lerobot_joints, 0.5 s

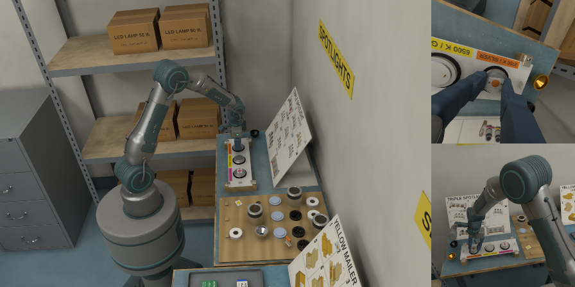R joints -33 29 109 21 35 21, 465 340 61, 1 25 -97, 7 97 25, 32. Torso joints 101. Base. Camera 389 -1159 1183, -2 80 -60, 99 -5 -10
{"j1.pos": -32.8, "j2.pos": 29.0, "j3.pos": 109.0, "j4.pos": 20.9, "j5.pos": 35.2, "j6.pos": 20.6, "grip.pos": 35, "t1.pos": 101.3, "forward.pos": 0.0, "left.pos": 0.0, "turn_left.pos": 0.0}

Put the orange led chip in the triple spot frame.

{"j1.pos": -31.2, "j2.pos": 25.4, "j3.pos": 110.2, "j4.pos": 19.6, "j5.pos": 37.9, "j6.pos": 19.9, "grip.pos": 36, "t1.pos": 101.3, "forward.pos": 0.0, "left.pos": -0.2, "turn_left.pos": 0.0}
